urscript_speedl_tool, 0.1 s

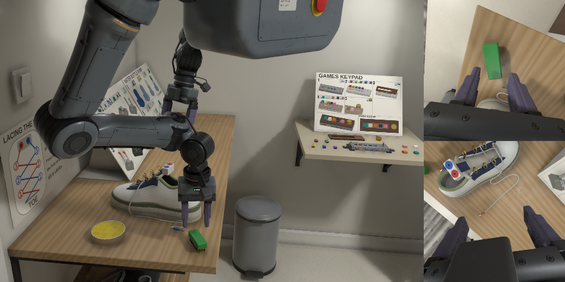R -100 409 1195, -17 97 -19, -75 0 67, 94. L -23 577 904, 0 100 1, -100 0 -8, 46. Base. Camera 648, 1 36 93, 100 -3 0

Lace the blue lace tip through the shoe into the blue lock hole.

speedl(in_tool([0.000, 0.000, 0.000, 0.00, 0.00, 0.00]), a=5) # right
rq_move(0) # right
speedl(in_tool([-0.015, 0.012, -0.011, 0.02, -0.04, 1.49]), a=5) # left
rq_move(223) # left
set_base([0.000, 0.000, 0.00])
